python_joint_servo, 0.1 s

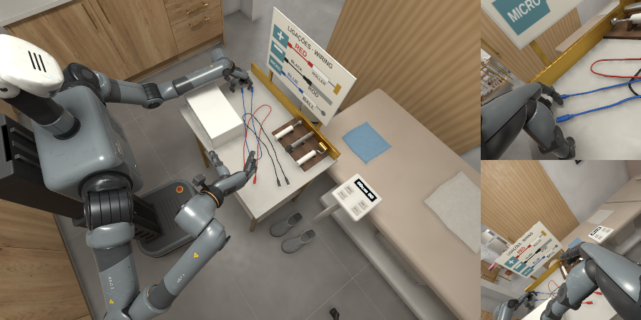R joints -29 53 42 140 -91 53 -104, 410 -218 1185, 36 88 -33, 87 -44 -22, 96, tips 17 -13 122, 29 106 123, 6 107 125, -18 107 121. L joints 32 14 -1 68 21 -66 1, 693 262 823, -9 -10 -99, -99 11 8, 44, tips 17 -5 120, 27 -87 121, 6 -44 75, -13 -40 67. Torso joints 681. Base. Camera 293 -487 1827, 19 35 -92, 88 -47 0
right.servo_j([-0.503, 0.920, 0.741, 2.450, -1.582, 0.932, -1.813])
right.gripper.move(0.096)
right.move_thumb(0.017, -0.013, 0.122)
right.move_index(0.029, 0.106, 0.123)
right.move_middle(0.006, 0.107, 0.125)
right.move_ring(-0.018, 0.107, 0.121)
left.servo_j([0.564, 0.242, -0.025, 1.179, 0.367, -1.154, 0.012])
left.gripper.move(0.044)
left.move_thumb(0.017, -0.005, 0.120)
left.move_index(0.027, -0.087, 0.121)
left.move_middle(0.006, -0.044, 0.075)
left.move_ring(-0.013, -0.040, 0.067)
torso.move(0.681)
base.move(0.000, 0.000, 0.000)

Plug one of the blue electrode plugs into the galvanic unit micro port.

left.servo_j([0.569, 0.242, -0.026, 1.169, 0.368, -1.148, 0.010])
left.gripper.move(0.031)
left.move_thumb(0.017, -0.016, 0.108)
left.move_index(0.027, -0.076, 0.110)
base.move(0.000, 0.000, 0.001)
